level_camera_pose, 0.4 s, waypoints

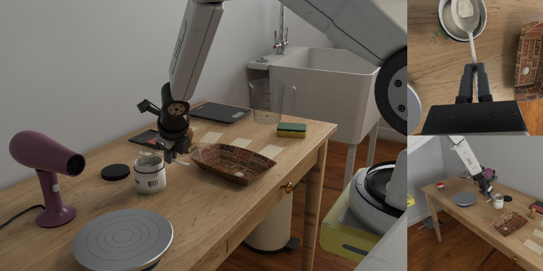R -92 389 817, -14 88 45, 60 -28 75, 7. Camera 501, -1 38 92, 100 3 0
R477597454486588545560472575007

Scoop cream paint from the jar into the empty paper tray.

R488595458483588544556473578004
